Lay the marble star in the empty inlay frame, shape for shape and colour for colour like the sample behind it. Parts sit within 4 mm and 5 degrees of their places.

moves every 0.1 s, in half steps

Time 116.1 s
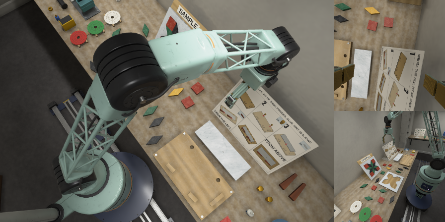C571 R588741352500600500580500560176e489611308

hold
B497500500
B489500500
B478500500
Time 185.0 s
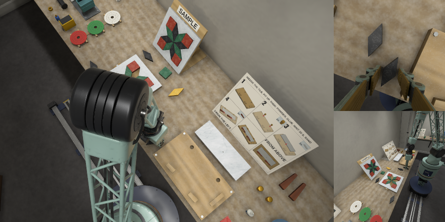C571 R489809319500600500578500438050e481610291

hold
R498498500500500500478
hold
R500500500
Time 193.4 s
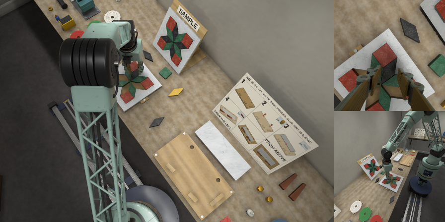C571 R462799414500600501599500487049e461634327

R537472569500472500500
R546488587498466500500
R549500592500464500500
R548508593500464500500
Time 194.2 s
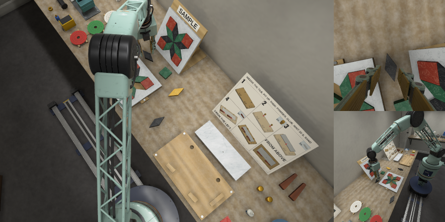C571 R478800443499600498595501530050e470653344

R504508509504496499500
hold
hold
hold
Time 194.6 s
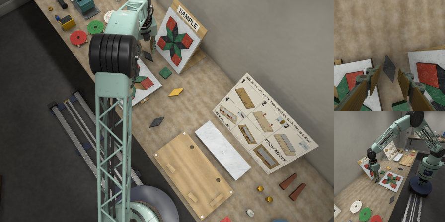C571 R478801444500600500595500531050e470654344

hold
R500520502
R500540502500502500500
R500546500
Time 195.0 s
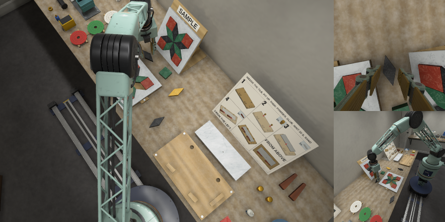C571 R478806444500600500595500531050e470656345

R500530500
R502510500
hold
hold
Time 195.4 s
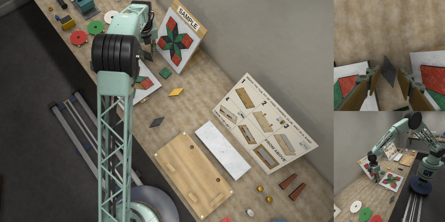C571 R478808444500600500595500530050e470658347

R498500500500500500478
hold
hold
hold
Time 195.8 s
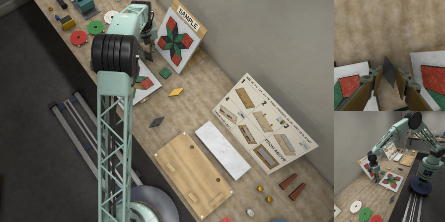C571 R478808444500600500595500530037e470657347

hold
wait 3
R500480500
R499458496
R493440472500494500500
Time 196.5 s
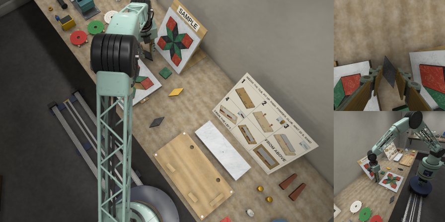C571 R478804444500600500595500530036e470655345

R487442444500486500500
R481460421500484500500
R478478408498484500500
R477496403496484499500
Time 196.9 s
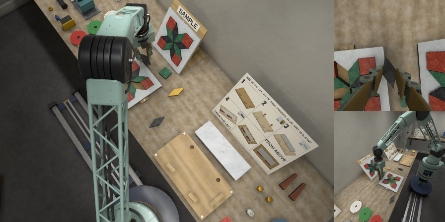C571 R475796429500600502592499540036e467640333

R475498401494484501500
R475500401494484501500
R477502401494484501500
R479506404496484501500
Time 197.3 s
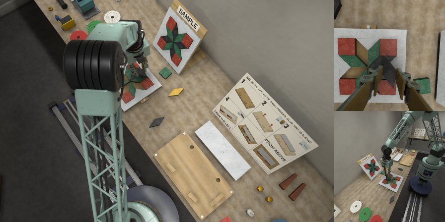C571 R469796408500600502586499551036e464630322

R479512410496484501500
R484518438496486501500
R492520470496490501500
R497516493
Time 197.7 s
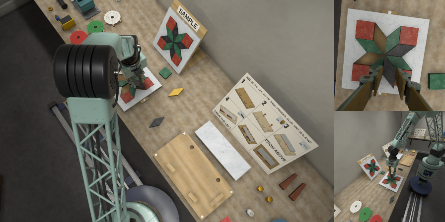C571 R466799395500600502581499559036e463625317

R500508500
R502500502498500500500
hold
R500500500
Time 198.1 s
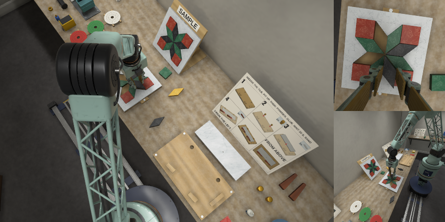C571 R466800395500600500580500560036e463626318

hold
hold
R500502500
R500504500
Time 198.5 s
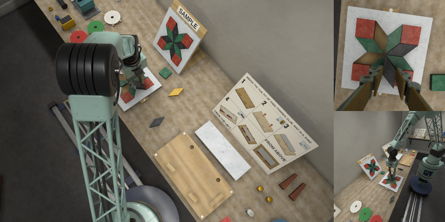C571 R466801395500600500580500560036e463626318

R500508500
R500508500
R498510502
R498510502
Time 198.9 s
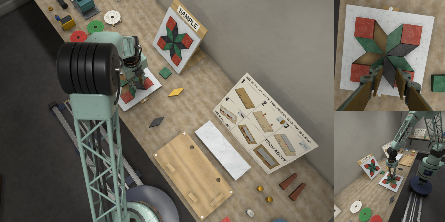C571 R466803395500600500580500560036e463627320

R500510502
R500508500
R500504498
hold
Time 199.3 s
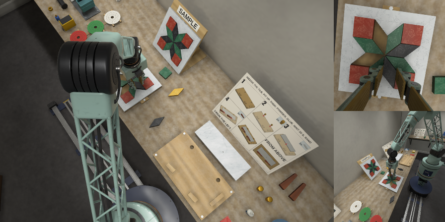C571 R466804395500600500580500560036e463628321

hold
R500500500
R500500500500500500515
R500500500500500500510
hold
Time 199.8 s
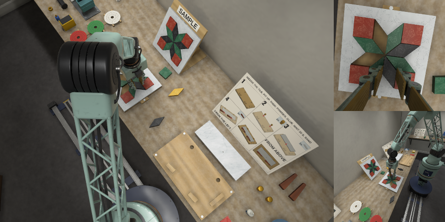C571 R466804395500600500580500560038e463628321

hold
hold
hold
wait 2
R500480498
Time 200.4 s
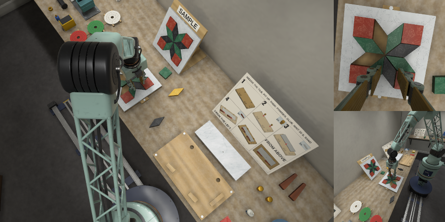C571 R466804395500600500580500560047e463628320

R506462489500504500503
R520458461500524500500
R536470432500546500500
R544484413500558500500
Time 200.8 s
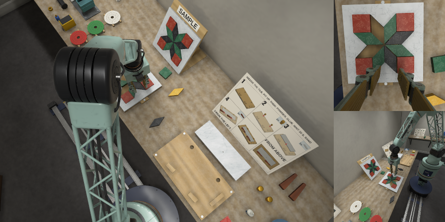C571 R471797385500600501591500541050e465622312

R547494408500560500500
R547502408498560500500
R547500408496560499500
R547500408496560499500
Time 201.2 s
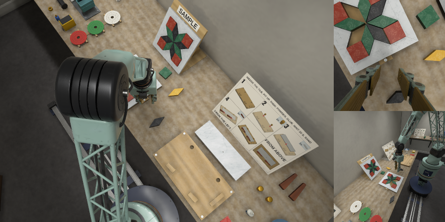C571 R481796366499600502600501497050e471614301

R547502408496558499500
R547506408496558499500
R544508413496558499500
R534516433496548499500
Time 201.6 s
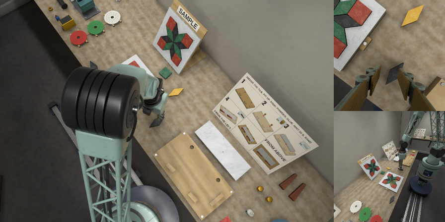C571 R490798347499600502590502456050e477610292

R520520459494534499500
R509516484495518497500
R503508495
hold
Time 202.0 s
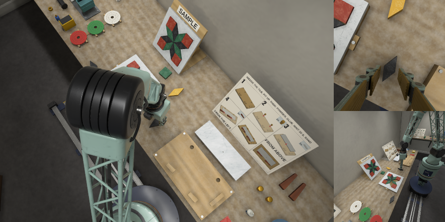C571 R492800343500600501584500446050e479610292

hold
R500522500
R502542500
R502544502
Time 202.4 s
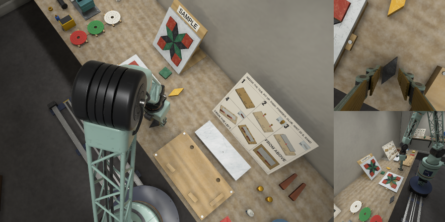C571 R492806343500600500584500447050e480613296

R500526500
R500512500
hold
hold
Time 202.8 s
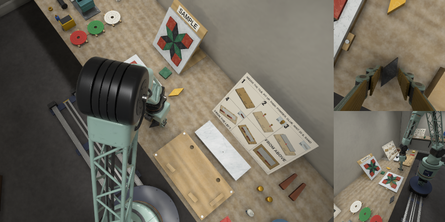C571 R492809343500600500585500447050e481615300

R500498500500500500478
hold
hold
hold
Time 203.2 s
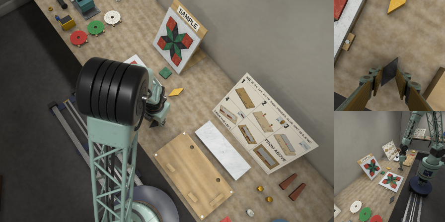C571 R492808343500600500585500447037e481615300

hold
hold
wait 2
R500480500
R497458504
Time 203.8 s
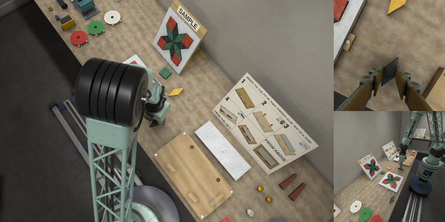C571 R492806344500600500585500447036e480614299

R480442520500492500500
R458444545500486500500
R440462563498482500500
R432482574500482502500
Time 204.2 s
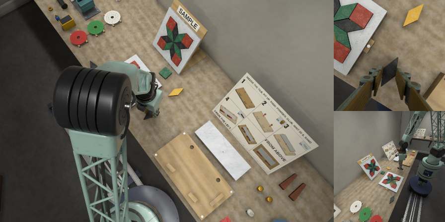C571 R483796353502600499589498455036e473610293

R427498579502482502500
R425500579501482504500
R425502579503482505500
R424504581503482505500
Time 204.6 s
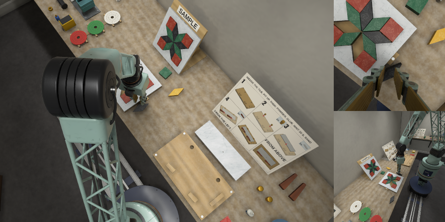C571 R468796370501600499594498467028e464614301

R423504578504482503500
R425506579504482503500
R428510575504482503500
R437516569504484503500
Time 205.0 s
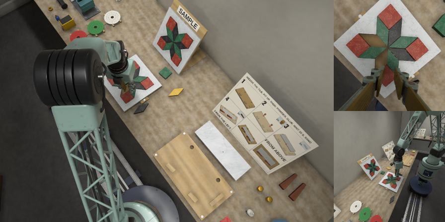C571 R453797386502600499598498480028e456620310

R456522546503486505500
R477524524503490505500
R493518507504494503500
hold
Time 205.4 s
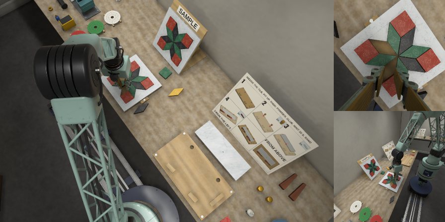C571 R449800390501600499599499486028e453625316

hold
hold
hold
hold
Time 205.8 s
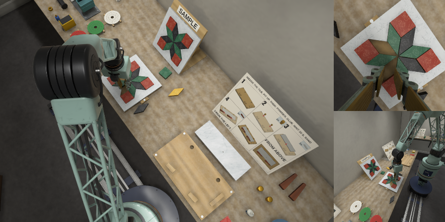C571 R449800390500600500599500486028e453624316

R506486491500500500516
R515474478500502500500
R532476453500512500500
R546490432500524500500
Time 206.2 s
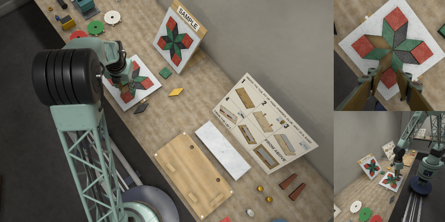C571 R453797384500600500598500480044e455621311

R553498421500530502500
R556500417498532500500
R555506419496530499500
R550510422496528499500
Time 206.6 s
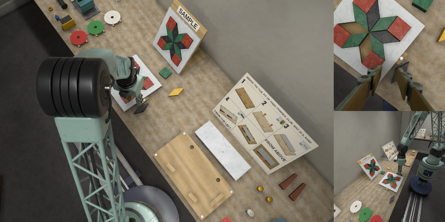C571 R465797367499600501591501459044e462615302

R539514440496524499500
R524520462496518497500
R511516484496510497500
hold
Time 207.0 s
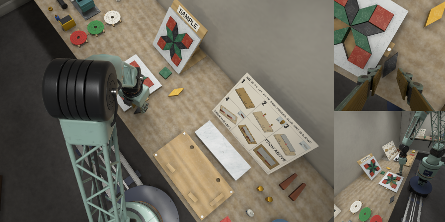C571 R469800360499600501586501449044e465613300

hold
hold
R500522500
R500542500
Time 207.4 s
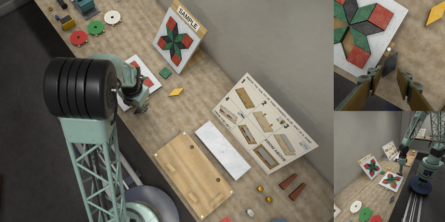C571 R469803359500600500586500449044e465614302

R502544502500502500500
R500528498
R500512498
hold
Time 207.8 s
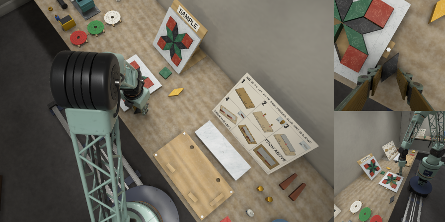C571 R469808360500600500586500448044e466618307

hold
R500500500500500500484
hold
hold
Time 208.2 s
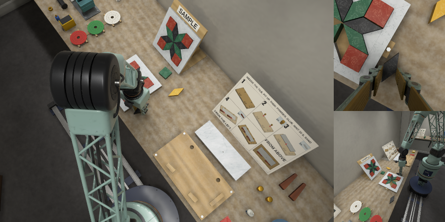C571 R469808360500600500586500448037e466618307

hold
hold
hold
R500480500
R497458504500498500500
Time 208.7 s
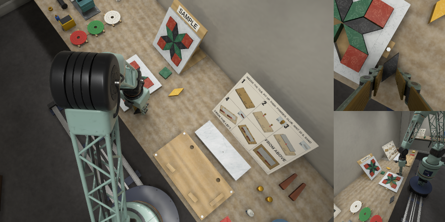C571 R469807360500600500586500448036e465617306

R486442518500490500500
R472446537500482500500
R458462555498476500500
R450482565500476500500
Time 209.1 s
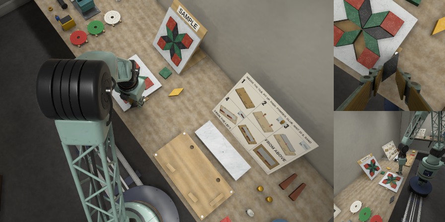C571 R464796366500600500591500458036e462614301

R447498571500476500500
R445502569502476502500
R447508569504476503500
R450516565504476503500
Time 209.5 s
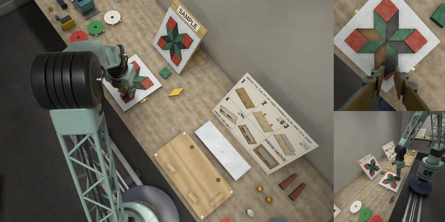C571 R453796381501600499597499475028e455619309

R464522546504480503500
R481524523504486503500
R497514505
R500506502
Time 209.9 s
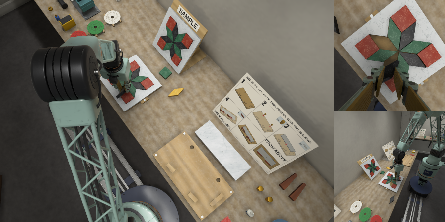C571 R448800387500600499599499485028e452623314

hold
R500500500502500500500
hold
hold
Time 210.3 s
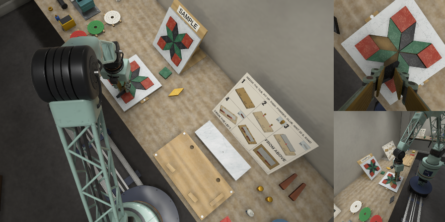C571 R448800387500600500599500485028e453623314

R500490500
R500480500500500500522
R500474500
R500478500
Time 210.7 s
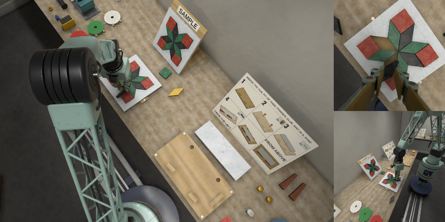C571 R448796387500600501599500485034e453621312

R500486500
hold
hold
hold
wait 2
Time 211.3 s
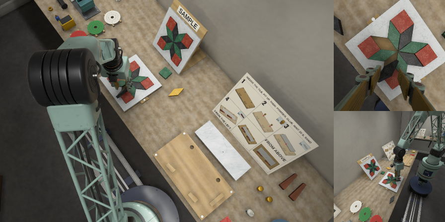C571 R448795387500600500599500485050e453621311

R498500500496484499540
R496502501490470498540
R493504503489462496540
R495504503489462496540
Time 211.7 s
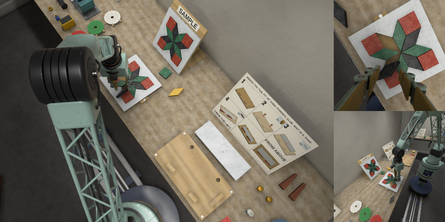C571 R448795387502600495600498503061e452622313

R494502501491462496540
R494502501491464496539
R494502501491464496500
R496502501491464496500
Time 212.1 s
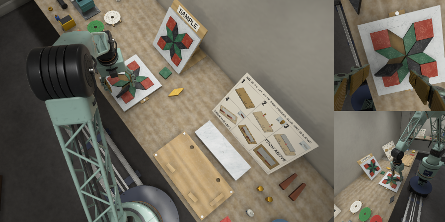C571 R446796387506599490595497530115e449625316

R496504501491464496500
R494502501489464496500
R495504503489464496500
R495502503491464496500
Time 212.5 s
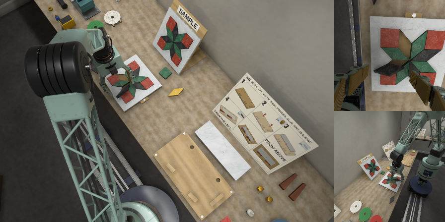C571 R445796388512598485584498555114e445628320

R496502501491462496500
R494502501491466496500
R496502501495480497500
R498500502498492498500
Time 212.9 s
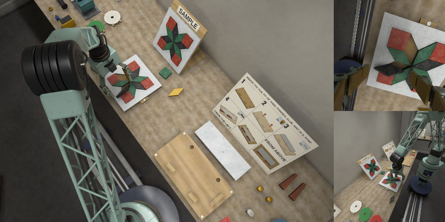C571 R444797388518597482569500573114e442630322

hold
hold
R505518495500498500500
R507536493500496500500
